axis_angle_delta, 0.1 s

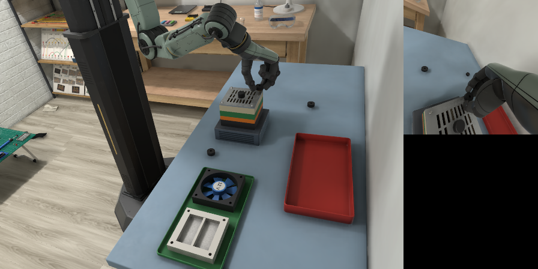R 551 -5 154, 0 0 -100, 64 77 0, 21, tips 19 36 148, 30 77 149, 8 75 149, -14 52 67. Camera 876 -818 623, -46 66 -60, 86 50 -12

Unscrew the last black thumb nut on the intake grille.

position: 0.0 0.1 0.0; rotation: 0.00 0.00 -1.00 20.1; gripper: 2.6; thumb: 0.1 -0.2 0.0; index: 0.0 0.2 0.0; middle: 0.0 0.4 0.0; ring: 0.0 -0.1 0.0
